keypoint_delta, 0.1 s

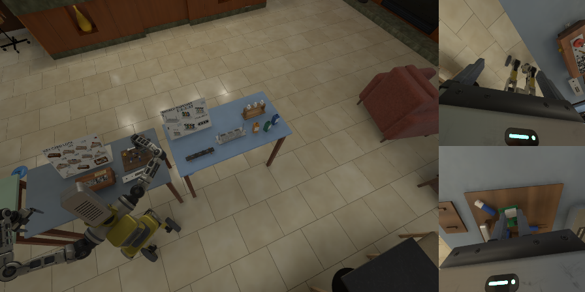R -687 1586 836, 0 100 0, 52 0 -85, 21. L -1167 1307 192, 0 100 0, 44 0 90, 110. Base. Camera 1642, -1 87 48, 100 1 0

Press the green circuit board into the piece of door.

R495499495510499483489499519 B500500500
